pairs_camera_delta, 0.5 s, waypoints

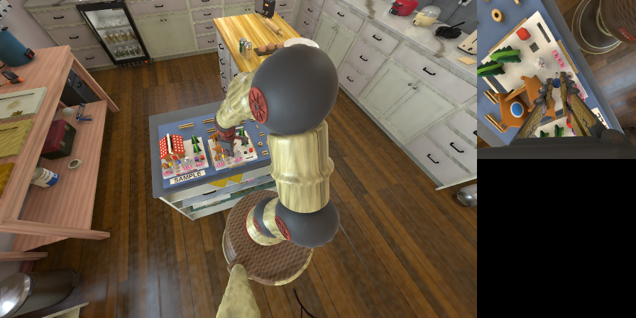R -42 -36 860, 4 40 92, -22 90 -39, 15. Base. Camera 836, 0 -50 -87

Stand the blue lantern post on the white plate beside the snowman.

position x=+0 y=+3 z=+6 grip=-15 | base forward=+0 left=+0 turn_left=+0.0
